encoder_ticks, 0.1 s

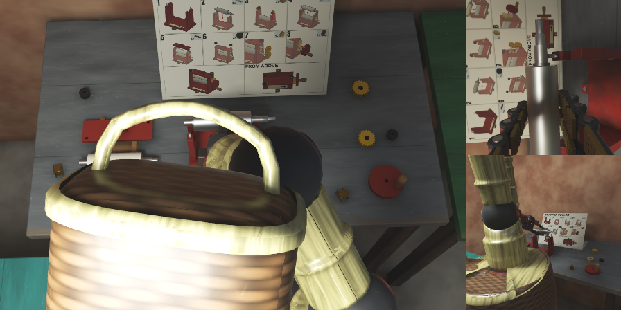R joints -23 -14 54 128 -132 46 75, 480 28 182, 78 -25 -57, -56 12 -82, 39. Torso joints 241. Base. Camera -95 162 1414, 37 -10 -92, -25 -97 0
1790,1891,2660,3500,543,2573,2905,39,241,0,0,2048

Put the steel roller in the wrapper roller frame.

1787,1898,2672,3492,539,2583,2916,28,241,0,0,2048
